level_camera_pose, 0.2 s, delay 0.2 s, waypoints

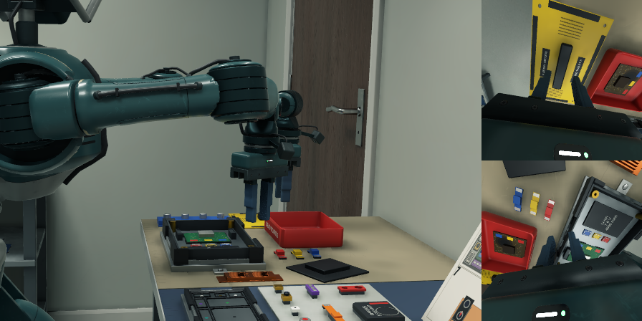R 42 295 1343, -1 100 -1, -72 -1 -70, 27. L 106 309 1626, -1 100 0, 20 0 -98, 41. Base. Camera 371, 0 14 99, 100 -3 0
R510574586499600499428499430027 L526577656499600500520500402041 B500500500

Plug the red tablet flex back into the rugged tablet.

R520576582500600499505499400027
